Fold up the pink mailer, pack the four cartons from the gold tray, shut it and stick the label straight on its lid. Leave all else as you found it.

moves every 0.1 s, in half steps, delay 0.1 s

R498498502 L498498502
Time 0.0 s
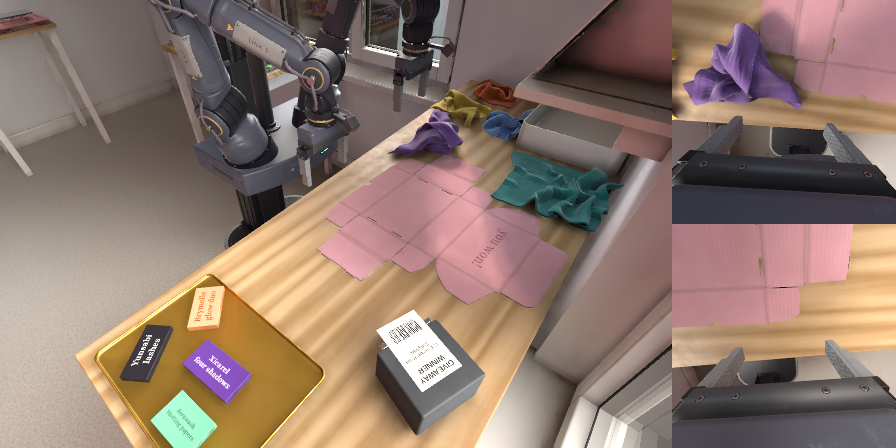C542 R487627429500600500434500425110e420533450 L544615493500600500434500425110e513532561

B502496499
B507486498
B514473496
B520461494
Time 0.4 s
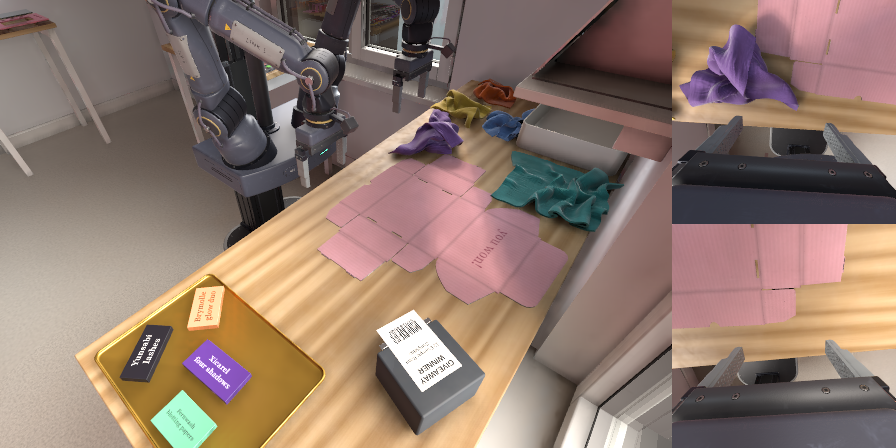C542 R485626424500600500434500425110e418533444 L542615487500600500434500425110e512532554

R498502496 B524452493
B527447492
B527448492
B525451493
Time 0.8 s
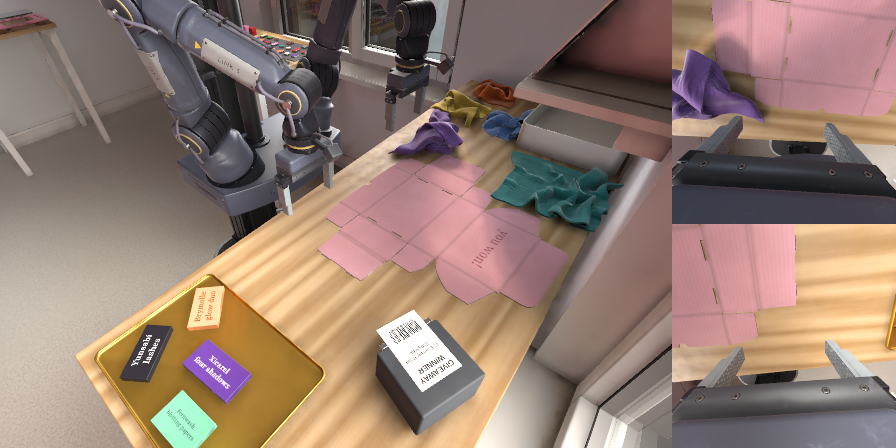C542 R477627398500600500432500427110e410533421 L535615460500600500432500427110e506532529

B521458494
B516467495
B510480497
L502500504
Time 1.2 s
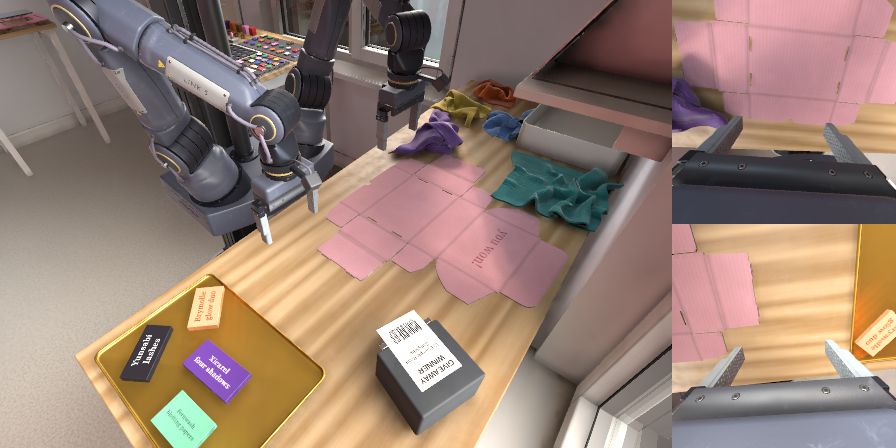C542 R471627383500600500431500428110e405533408 L530615444500600500431500428110e503532515

hold
hold
hold
hold
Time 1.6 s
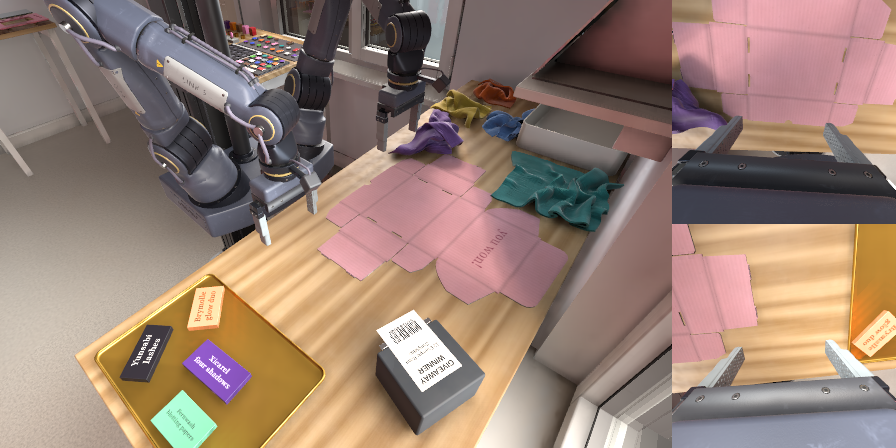C542 R471627383500600500431500428110e405533406 L530615444500600500431500428110e502532513

hold
hold
R544504503500500500460 L538512498500500500460
R588508501500500498500 L579526492498500502500
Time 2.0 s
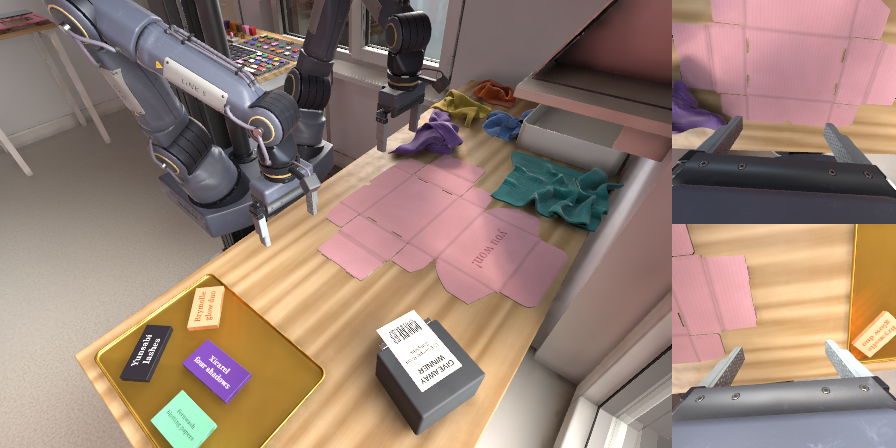C542 R471627383500600500431500428110e405533406 L530615444500600500431500428110e502532513

R614512502502500498500 L604536489
R610510503 L600532490
R606508503500500496500 L597530492498500500500
R606508503500500496500 L595530492
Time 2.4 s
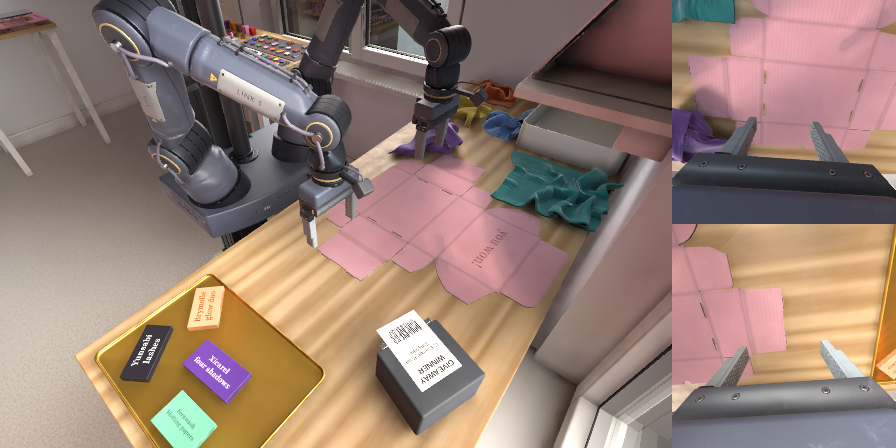C542 R494629383500600501431501428090e423538401 L551622441498600499431498428070e510536504

R608510501502500496500 L598532490498500502500
R610512501 L598532490
R606514501 L596536490496500500500
R600520502500500496500 L589542491496500500500
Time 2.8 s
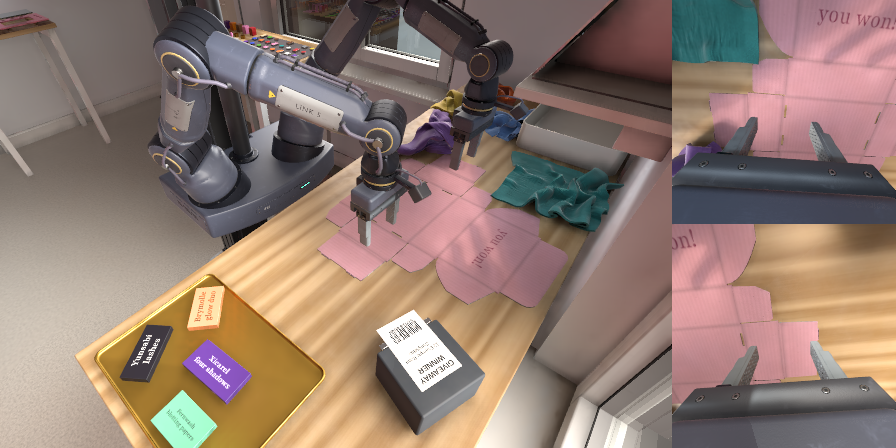C542 R520632383502600503431503428070e446550399 L574630439497600498431496428070e524547494

R578548502 L567562495
R546570501 L537576496
R518552500500500498500 L512552497498500500500
L500518500
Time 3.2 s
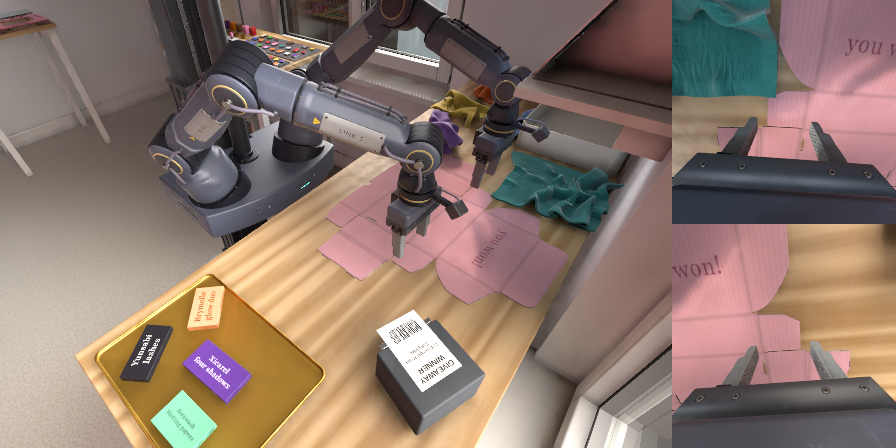C542 R532644383503600503431504428070e457560399 L585644438496600496431495428070e532556489

R498498500
hold
hold
hold
R496498500 L496496500
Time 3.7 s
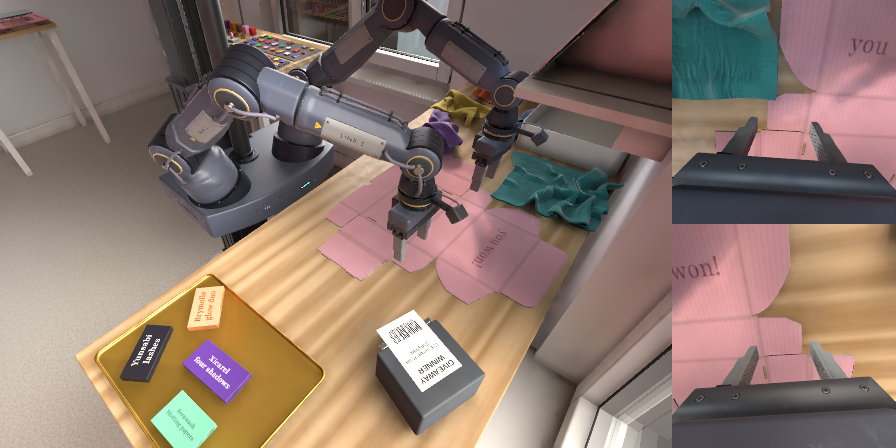C542 R532644383504600503431505428070e457560399 L585644438496600496431494428070e532556489

R496496500 L496494500
hold
hold
hold
R500528502 L496528498
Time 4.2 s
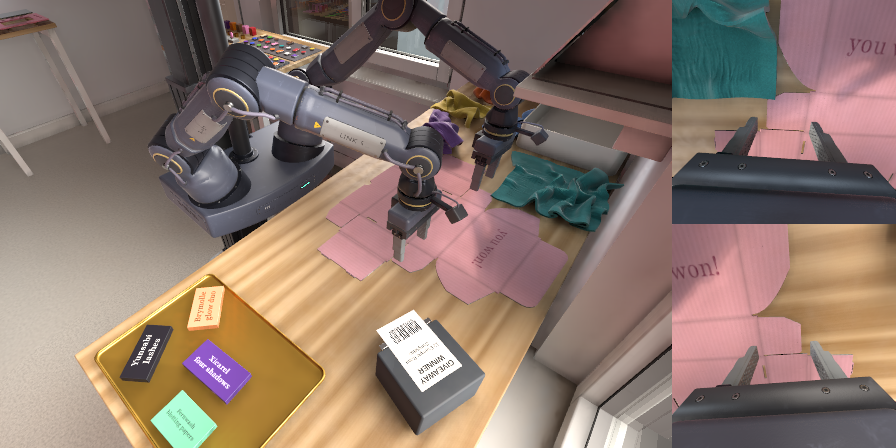C542 R532643383504600503431505428070e457560399 L584643438496600496431494428070e532555489

R502554504 L494556495
R502556504 L494556495502500500500
R500534504 L494534495
R498516504 L494514497
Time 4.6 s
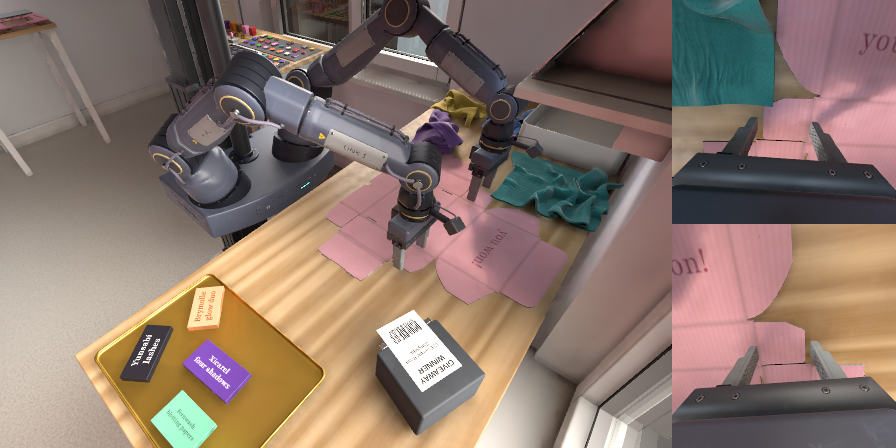C542 R533653384503600503431505428070e460564398 L584653437496600497431495428070e534559487

hold
hold
R503504506 L491504493
R509504511 L485502488
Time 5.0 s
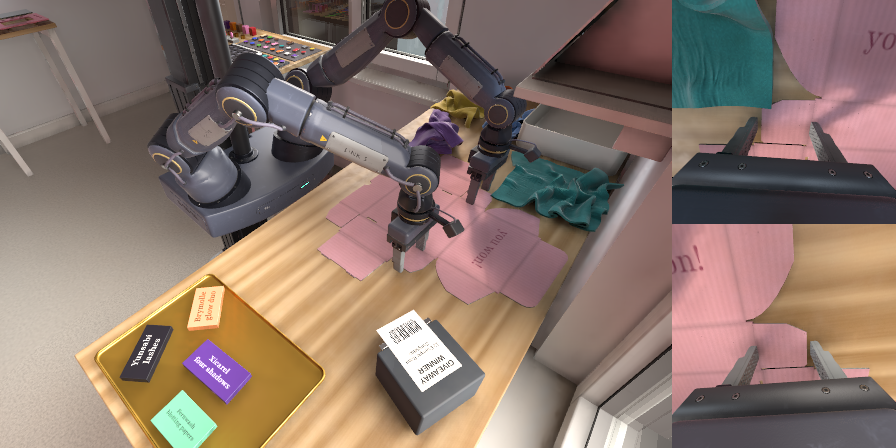C542 R533653384503600502431504428070e461564399 L584653437497600497431496428070e534559486

R509502513
R501502508 L487502493
R480502498 L471502485
R457502487 L448502475
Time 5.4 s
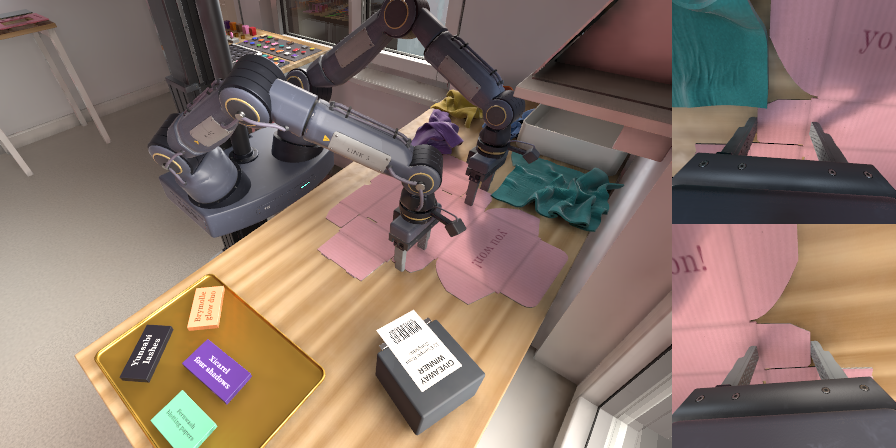C542 R534653385503600502431504428070e460563399 L583653436498600497431496428071e533558486

R438502475 L427502464
R431502471 L420502461498500502500
R432502473 L423502464
R444502480 L435502469
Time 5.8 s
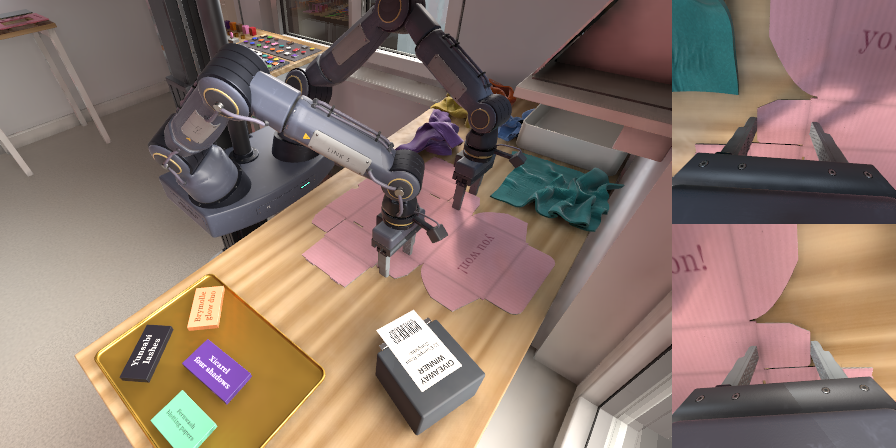C542 R521653379503600502431504428070e451557395 L571653430498600497431496428071e528554484

R465502490 L456502477
R486502499 L477502488
hold
hold
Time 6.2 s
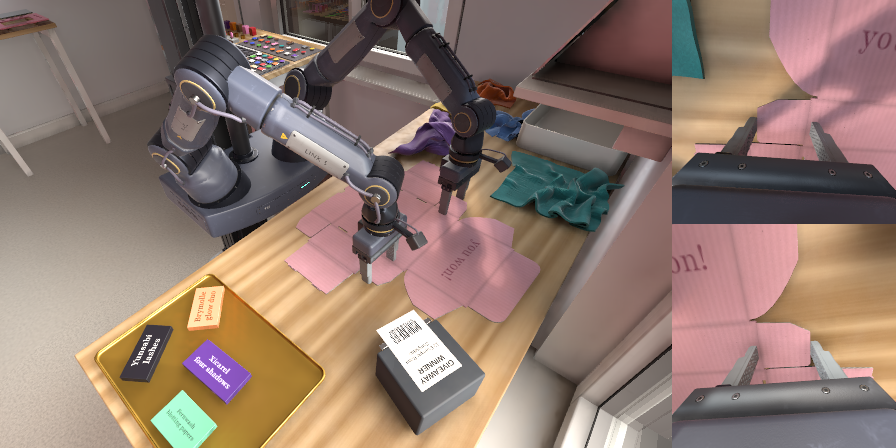C542 R516653377503600502431504428070e448555394 L565653428498600497431496428071e527553483

R501502506
R505502507
hold
L491500493
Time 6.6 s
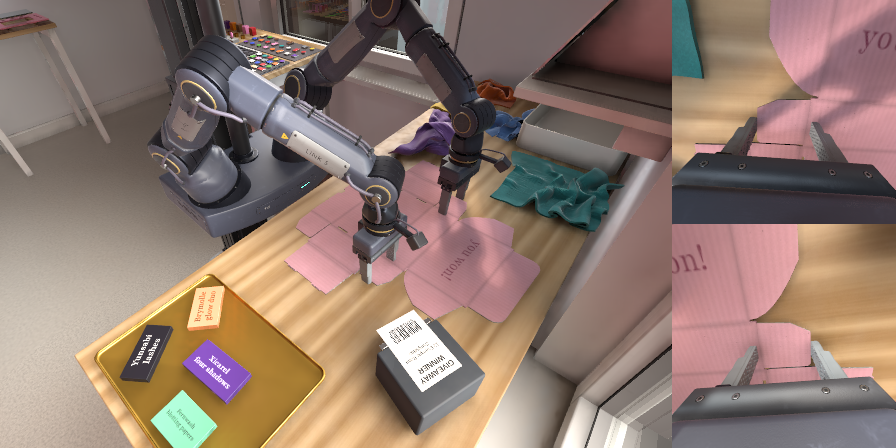C542 R516653377503600502431504428071e448555394 L565653428498600497431496428071e527553483

R503494506 L491494493
R505484507502500496500 L489484493
R505474509505500494500 L489474493496500504500
R507468511507500493500 L489470491493500505500
R510464515511500489500 L487464489489500511500
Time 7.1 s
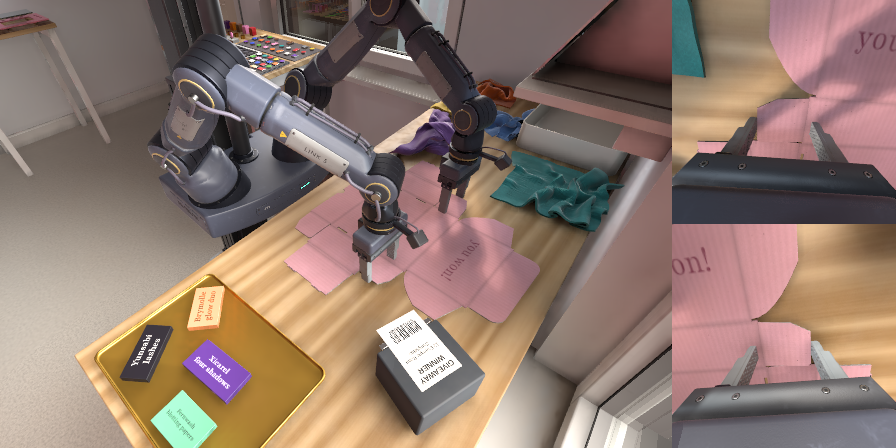C542 R516650377504600504431505428071e446554394 L564650427497600496431495428071e526551485

R514460518516498484500 L484460484482500516500
R520454524525498476500 L478454478475502524500
R527450531531500469500 L471450471469502529500
R536452540536500466500 L462452462464500534500
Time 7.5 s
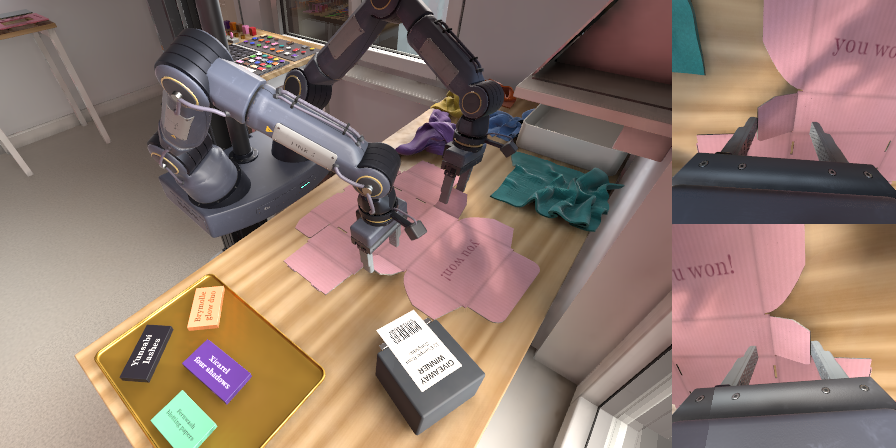C542 R518641379515598515432522430072e439552390 L562641425485598485433479429072e528550492

R545460549538498466500 L454460455464500534500
R551480556536498468500 L447480448466502533500
R551506556529500473478 L447506446471502529478
R541546547516500486500 L456546455484500516500
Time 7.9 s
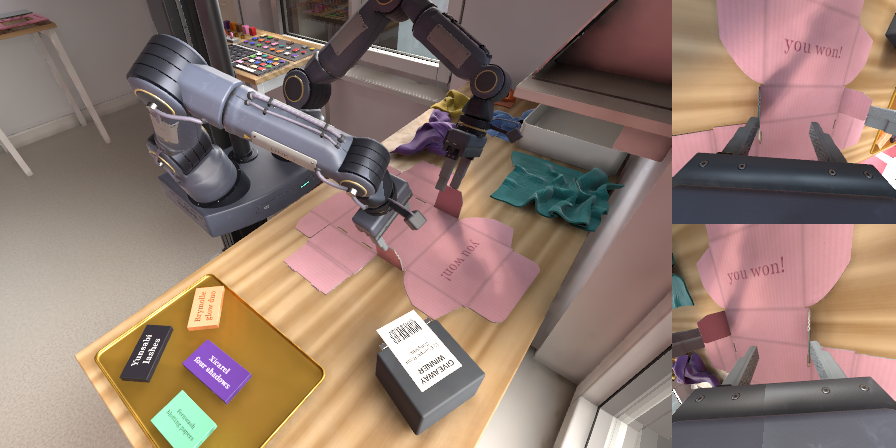C542 R526632388535586536440551438069e435554384 L554632417466587464440450438068e531552496

R529578533500500500475 L471578471502500500475
R516566522487500511500 L478566484511500487500
R503554508482500516500 L488554497516500482500
R502532504487500513500 L494532499511500487500
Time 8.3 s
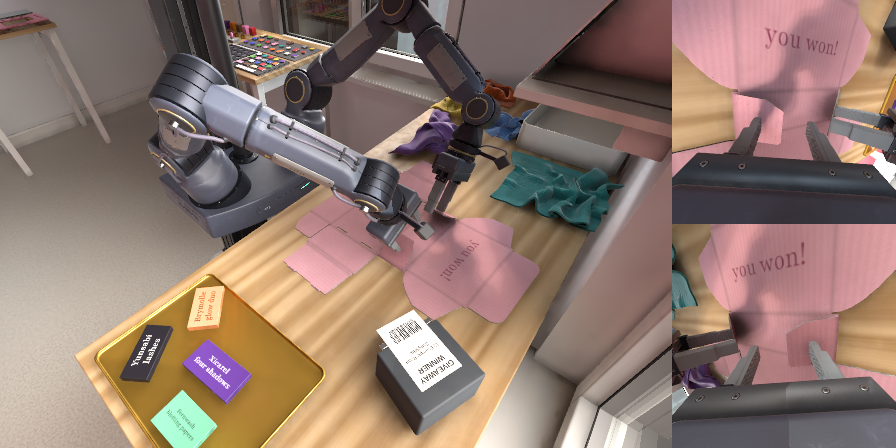C542 R531646393533588534439547437052e444559386 L549646411467588466439453436046e532555489

R500512502
hold
hold
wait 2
R491476493505500494500 L507476509498500504500
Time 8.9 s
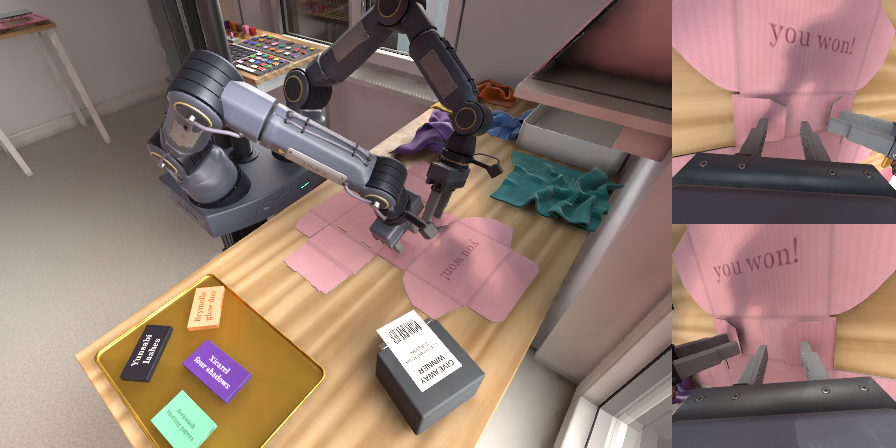C542 R532648394529591530437542435044e446559388 L549648411471591469437458435044e531555487

R484450484507500493506 L514450518493500507506
R473436473500500500500 L525436527500500500500
R467442470489500511526 L529442531511500489526
R469442469478500520500 L529442531522500478500
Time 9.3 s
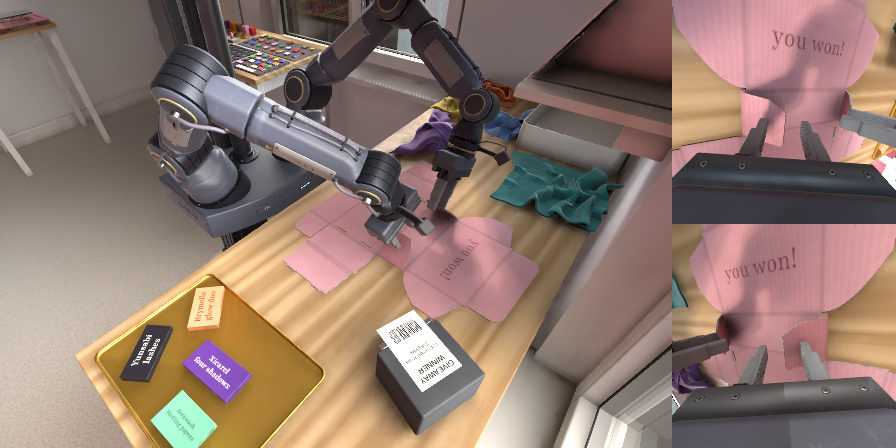C542 R529641391531590532438544435044e441555387 L552641414469590468438456435044e530553491

R470444479473500525500 L519444532527500475500
R449452507480500520500 L491450551520500480500
R424460532487500513500e449452531 L462460574513500487500
R409464547491500509500 L447466587509500491500
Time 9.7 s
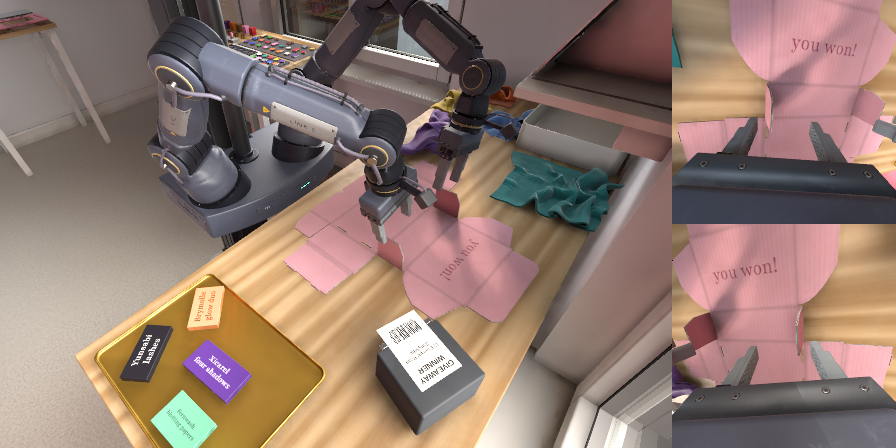C542 R519629388516597517432523430070e435545397 L554629424484597484433477430070e519542496

R408466551491500509500 L444466589509500493500
R412468549493500507500 L447468585509500493500
R410468549493500507500 L447468585509500493500
R408468549493500507500 L447466587509500493500
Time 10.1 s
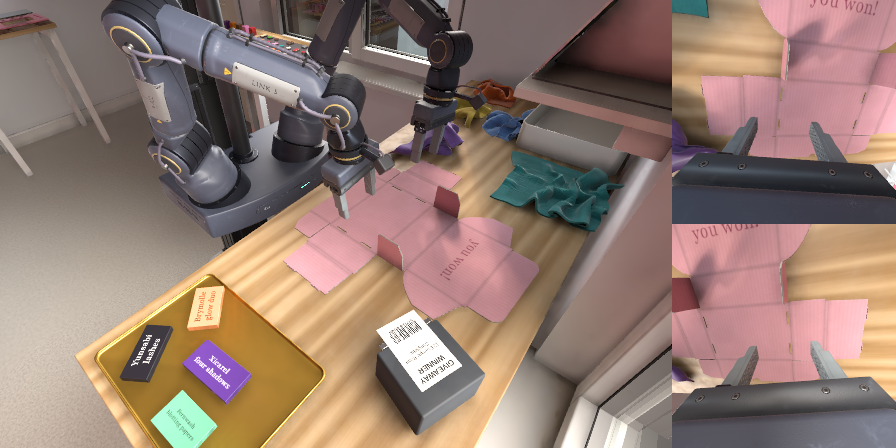C542 R500622398511599510431515429070e419535404 L543622442491599489432486428070e507534512

R408468549493500509500 L447466587509500495500
R410468549493498509500 L447468587507500495500
R417470546493498507500 L449470581507500493500
R447480529 L467480551
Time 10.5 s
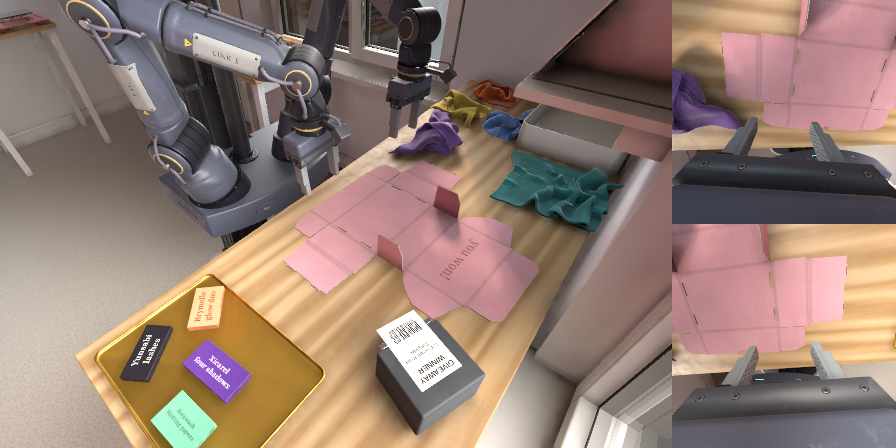C542 R484616407506600506431508428070e406531410 L533616459495600494431492428070e497531525

R481492510 L488492519
hold
R500500500500500502500
L498500500502500500500
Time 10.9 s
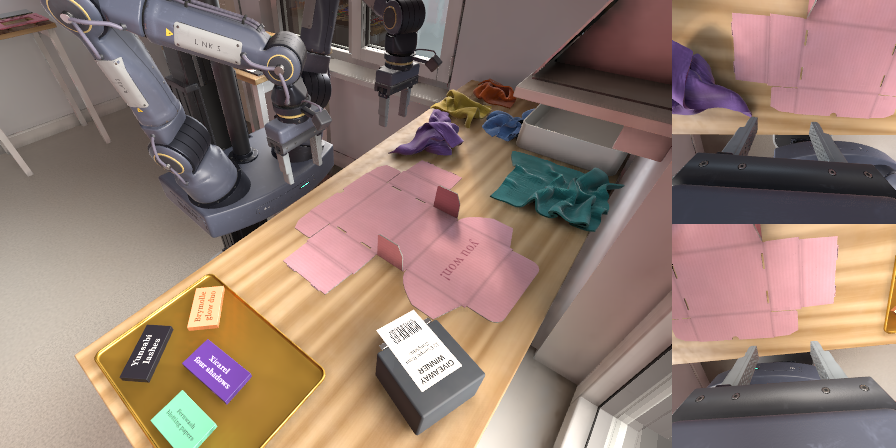C542 R477613410504600504431506428070e400531412 L529613465497600496431495428070e493532532

hold
hold
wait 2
R500500502 L500498502
R500498504
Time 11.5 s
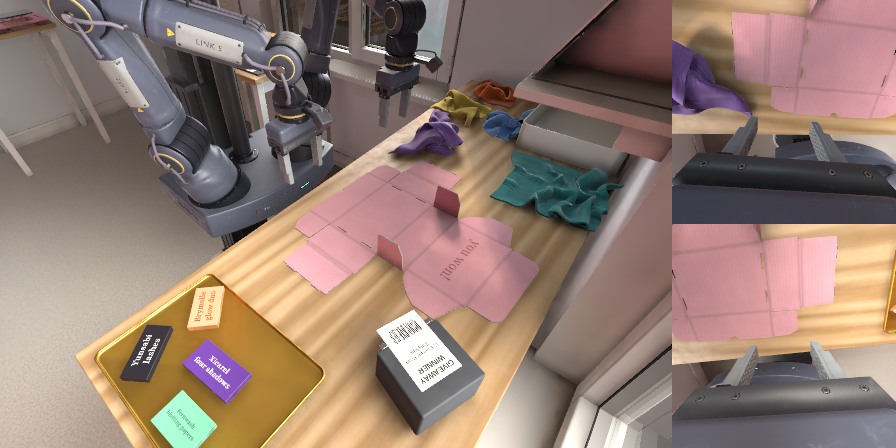C542 R477613410504600504431505428070e400531412 L529613465497600497431495428070e493531531

hold
R498498502 L498500502
hold
hold
R498504500 L498502502
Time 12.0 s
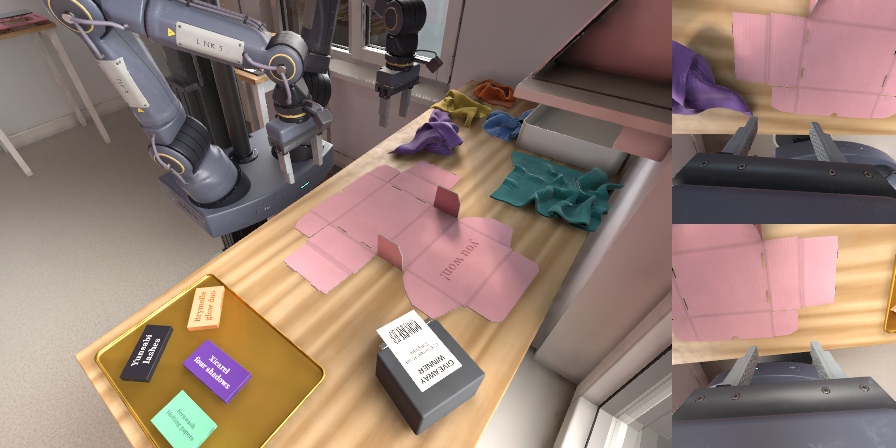C542 R477613411504600504431505428070e400531412 L529614465497600497431495428070e493531531

R498514500e500514498 L498512502e500514502
R498528502e500530498 L498526502e500530502
R498540502e500542500 L498540502e500540500
R498550502e502544500 L498550500e502544498
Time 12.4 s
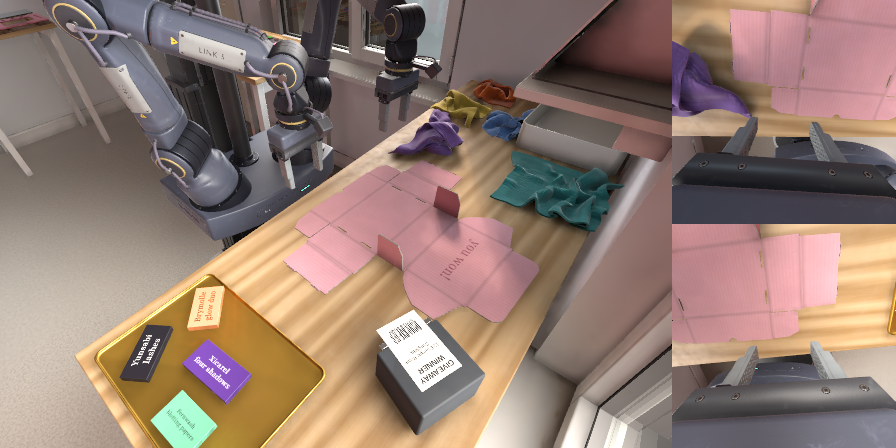C542 R477619411504600504431505428070e401536412 L529619465497600497431495428070e493537531

R498550500e502544500 L498550500e502544498
R498546500e502542498 L500546502e500542498
R498544502e500542500 L498544502e500542500
R498540502e500542500 L498540500e500542500
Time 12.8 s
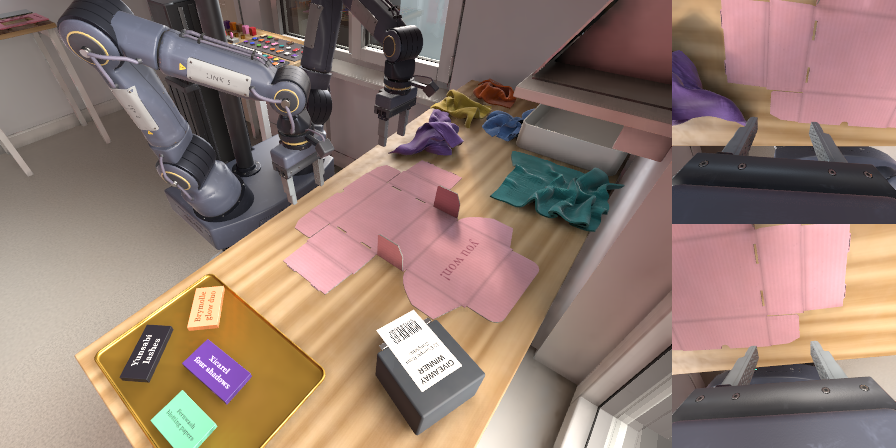C542 R477630411504600504431505428070e401545412 L529630465497600497431495428070e493546531

R498538502e498542500 L498538502e500542500
R500538500e500542500 L498538500e498542500
R500542500e500542500 L498542500e500542500
R498540502e500542500 L498540500e500544500
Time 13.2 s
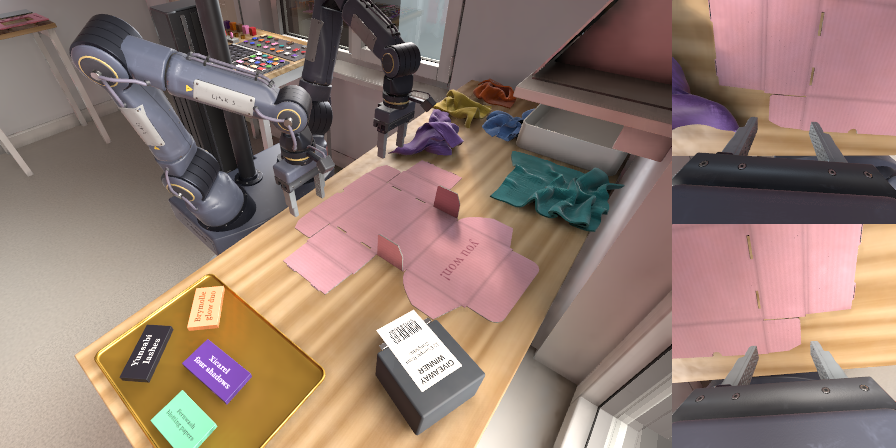C542 R477637411504600504431505428070e401551412 L529637465497600497431495428070e493552531

R498534502e496542502 L500534502e498542504
R498522502e496536502 L498520502e496536504
hold
R498500500 L498500500
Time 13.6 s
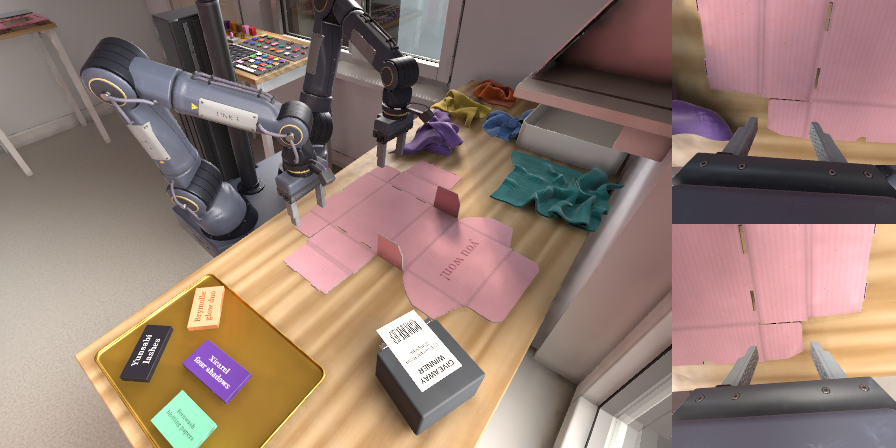C542 R477643411504600504431505428070e400561412 L529643465497600497431495428070e493562531

hold
hold
hold
R500528502 L494526499
